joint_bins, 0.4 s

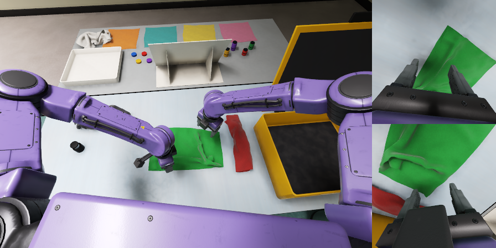R joints 98 18 53 95 -72 -61 -51, 477 -51 112, 7 4 -100, 62 78 7, 69. L joints 93 36 54 128 -91 -73 54, 310 107 108, 0 0 -100, 89 46 0, 67. Torso joints 813. Base. Head 6 60. Camera 116 6 772, 49 5 -87, 10 -100 0

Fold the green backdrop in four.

116 111 137 98 148 112 85 186 122 111 132 117 127 129 194 191 129 128 128 128 128 128
